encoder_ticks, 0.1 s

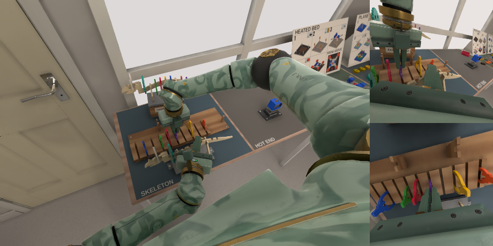R joints 76 32 -106 80 -122 75 -143, 480 -196 66, 0 0 -100, -9 -100 0, 5. L joints 29 -7 -91 74 -43 -56 107, 365 -234 121, 77 -61 -15, -62 -78 0, 0. Torso joints 452. Base. Head -28 52. Camera 98 -35 643, 54 -29 -79, -48 -88 0
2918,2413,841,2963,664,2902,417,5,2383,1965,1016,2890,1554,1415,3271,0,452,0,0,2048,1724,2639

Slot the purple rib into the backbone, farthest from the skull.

2951,2442,843,3015,665,2932,420,0,2382,1964,1015,2882,1562,1419,3267,0,452,0,0,2048,1725,2638
